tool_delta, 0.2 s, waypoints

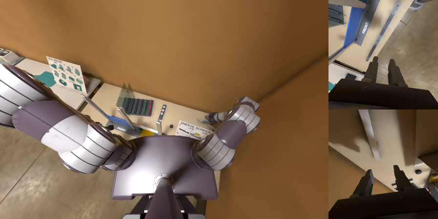R 374 923 391, -43 87 26, -55 -3 -83, 52. L -383 644 166, -22 98 3, 1 4 -100, 28. Base. Head 0 62. Camera 1774, 0 88 47, 100 0 0

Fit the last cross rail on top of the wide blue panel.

R528486512504500502500 L500500500500500500500 B500500500 E501500
